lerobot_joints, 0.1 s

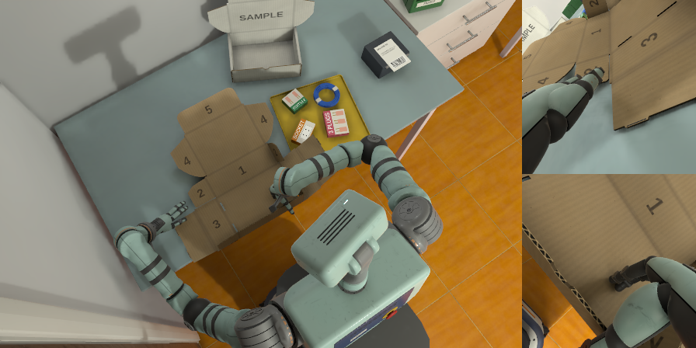R joints 63 33 -59 116 102 -129 127, 379 -35 817, -48 -4 -88, 88 7 -48, 81, tips 13 -7 104, 17 89 104, 3 88 105. L joints 34 26 18 86 104 -127 -19, 519 311 794, 2 -6 -100, -37 93 -6, 25, tips 46 -87 63, 23 -120 81, 4 -129 85. Torso joints 194. Base. Camera 46 227 2256, 30 -17 -94, -55 -84 -2
{"right_j1.pos": 63.5, "right_j2.pos": 32.7, "right_j3.pos": -58.5, "right_j4.pos": 116.3, "right_j5.pos": 101.6, "right_j6.pos": -128.8, "right_j7.pos": 126.5, "right_grip.pos": 100, "right_thumb_x.pos": 12.6, "right_thumb_y.pos": -6.7, "right_thumb_z.pos": 103.7, "right_index_x.pos": 17.4, "right_index_y.pos": 89.1, "right_index_z.pos": 104.2, "right_middle_x.pos": 3.4, "right_middle_y.pos": 87.9, "right_middle_z.pos": 105.4, "left_j1.pos": 34.1, "left_j2.pos": 26.1, "left_j3.pos": 18.2, "left_j4.pos": 85.7, "left_j5.pos": 104.3, "left_j6.pos": -127.1, "left_j7.pos": -19.3, "left_grip.pos": 31, "left_thumb_x.pos": 46.3, "left_thumb_y.pos": -87.0, "left_thumb_z.pos": 63.0, "left_index_x.pos": 22.6, "left_index_y.pos": -120.1, "left_index_z.pos": 81.0, "left_middle_x.pos": 3.8, "left_middle_y.pos": -128.6, "left_middle_z.pos": 85.5, "t1.pos": 193.9, "forward.pos": 0.0, "left.pos": 0.0, "turn_left.pos": 0.0}

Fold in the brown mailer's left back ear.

{"right_j1.pos": 62.9, "right_j2.pos": 32.6, "right_j3.pos": -58.3, "right_j4.pos": 115.5, "right_j5.pos": 102.1, "right_j6.pos": -128.4, "right_j7.pos": 125.6, "right_grip.pos": 100, "right_thumb_x.pos": 12.5, "right_thumb_y.pos": -4.6, "right_thumb_z.pos": 104.1, "right_index_x.pos": 17.4, "right_index_y.pos": 89.4, "right_index_z.pos": 104.1, "right_middle_x.pos": 3.4, "right_middle_y.pos": 91.3, "right_middle_z.pos": 105.9, "left_j1.pos": 38.5, "left_j2.pos": 22.3, "left_j3.pos": 21.1, "left_j4.pos": 73.9, "left_j5.pos": 97.4, "left_j6.pos": -121.3, "left_j7.pos": -31.9, "left_grip.pos": 31, "left_thumb_x.pos": 46.2, "left_thumb_y.pos": -86.7, "left_thumb_z.pos": 63.1, "left_index_x.pos": 23.1, "left_index_y.pos": -120.8, "left_index_z.pos": 81.1, "left_middle_x.pos": 3.7, "left_middle_y.pos": -128.8, "left_middle_z.pos": 85.3, "t1.pos": 193.5, "forward.pos": 0.0, "left.pos": 0.0, "turn_left.pos": 0.0}
